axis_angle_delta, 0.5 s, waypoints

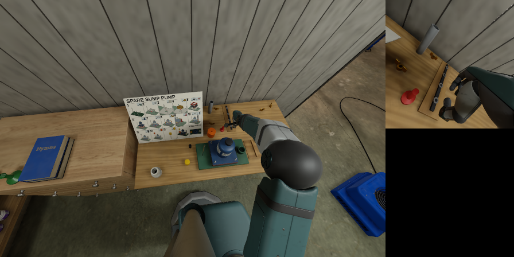R 264 632 912, 7 1 -100, 25 97 3, 12, tips 17 27 105, 18 65 107, 6 43 73. Base. Head 83 62. Camera -52 237 1635, 6 47 -88, 99 -12 0

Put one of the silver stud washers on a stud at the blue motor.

position: 0.0 -0.1 -2.6; rotation: 0.59 -0.33 -0.74 0.1; gripper: 1.4; thumb: 0.1 -0.1 0.1; index: 0.0 0.3 0.1; middle: 0.0 0.0 0.0
base: 0.0 0.0 0.0
